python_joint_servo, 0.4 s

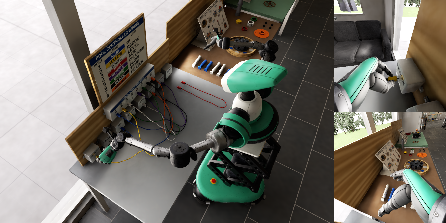R joints 149 86 -111 133 -128 103 -42, 493 -399 264, 71 1 -71, 0 -100 0, 96, tips 15 -12 123, 21 106 124, 4 106 125, -13 107 122, -28 104 102. L joints 116 63 -119 65 -128 57 -50, 664 621 71, 59 7 -81, 12 -99 0, 0, tips 12 -36 123, 16 -58 125, 7 -45 63, -10 -43 56, -22 -42 52. Torso joints 161. Base. Camera -14 975 1353, 32 -52 -79, -85 -52 0
right.servo_j([2.600, 1.508, -1.943, 2.314, -2.242, 1.792, -0.724])
right.gripper.move(0.096)
right.move_thumb(0.015, -0.012, 0.123)
right.move_index(0.021, 0.106, 0.124)
right.move_middle(0.004, 0.106, 0.125)
right.move_ring(-0.013, 0.107, 0.122)
right.move_little(-0.028, 0.104, 0.102)
left.servo_j([2.030, 1.098, -2.082, 1.140, -2.230, 0.997, -0.867])
left.gripper.move(0.000)
left.move_thumb(0.012, -0.036, 0.123)
left.move_index(0.016, -0.058, 0.125)
left.move_middle(0.007, -0.045, 0.063)
left.move_ring(-0.010, -0.043, 0.056)
left.move_little(-0.022, -0.042, 0.052)
torso.move(0.161)
base.move(0.000, 0.000, 0.000)

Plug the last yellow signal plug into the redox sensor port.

right.servo_j([2.596, 1.501, -1.946, 2.306, -2.242, 1.788, -0.722])
left.servo_j([2.001, 1.039, -2.078, 1.078, -2.214, 1.004, -0.846])
left.move_thumb(0.021, -0.070, 0.106)
left.move_index(0.024, -0.022, 0.104)
left.move_middle(0.007, -0.045, 0.062)
left.move_ring(-0.010, -0.043, 0.057)
left.move_little(-0.022, -0.042, 0.051)
